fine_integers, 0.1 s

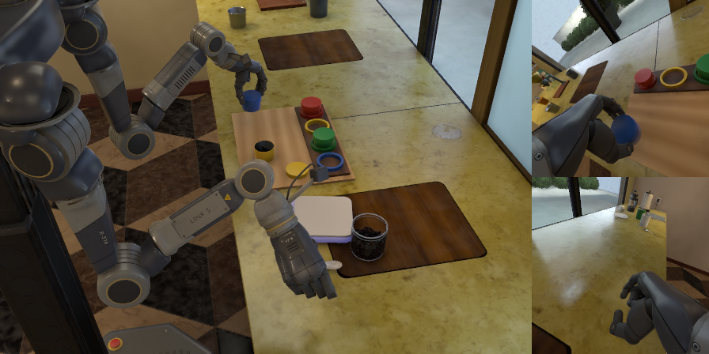R 501 -297 99, 41 5 -91, 9 -100 -1, 12, tips 17 28 106, 18 66 108, 6 43 75, -10 40 66, -21 39 59. L 444 386 100, 0 0 -100, -78 -62 0, 49, tips 15 -15 124, 24 -79 125, 6 -79 125, -10 -41 58, -21 -40 53. Base. Camera 332 -929 887, 8 77 -63, 99 -14 -5
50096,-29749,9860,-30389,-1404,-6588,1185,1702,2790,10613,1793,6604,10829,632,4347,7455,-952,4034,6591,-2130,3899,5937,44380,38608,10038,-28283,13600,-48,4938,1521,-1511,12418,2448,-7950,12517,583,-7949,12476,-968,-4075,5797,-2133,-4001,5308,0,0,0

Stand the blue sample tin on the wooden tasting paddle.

50078,-29748,9865,-30385,-1403,-6587,1194,1742,2768,10622,1813,6535,10823,636,4305,7493,-956,4049,6594,-2068,3901,5899,44349,38612,10575,-28282,13625,-31,3456,1827,-5252,11302,2200,-5891,12123,582,-6082,11980,-979,-4112,5741,-2124,-4082,5170,-4,2,2
